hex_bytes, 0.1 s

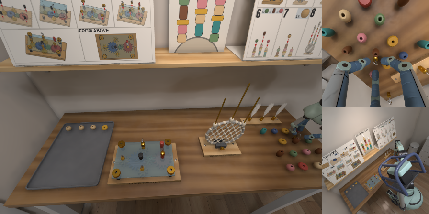R 589 469 361, 0 100 -1, -43 1 90, 29, tips 0 -22 146, 20 12 147, -19 11 146. Base. Head -3 42. Camera 518, 0 67 74, 100 0 0

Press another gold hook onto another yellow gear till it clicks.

7FD80186A801802813CA7800800800800800800800800800800800800800800
